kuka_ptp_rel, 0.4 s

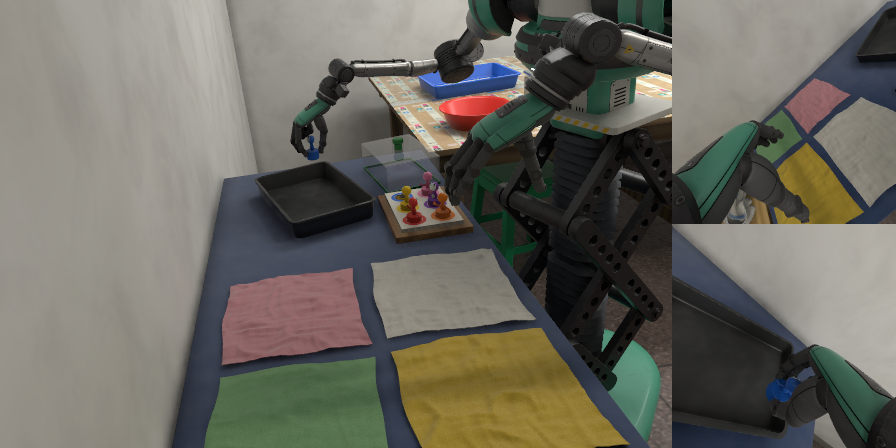R joints -11 48 19 103 41 -62 14, 437 -503 111, 0 -2 -100, 96 -27 1, 27, tips 15 24 124, 24 66 126, 6 66 125, -10 43 56, -22 41 51. L joints 30 65 -15 112 75 -74 -1, 480 296 276, 0 -2 -100, -87 49 0, 96, tips 15 12 123, 21 -106 124, 4 -106 125, -13 -107 122, -28 -104 102. Torso joints 322. Base. Camera 968 875 608, -34 -83 -44, -89 43 -11

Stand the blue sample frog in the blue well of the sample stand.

R: PTP_REL {A1 -9.51, A2 -2.92, A3 1.57, A4 13.41, A5 1.08, A6 0.02, A7 -3.36}
R: GRIP(12.1)
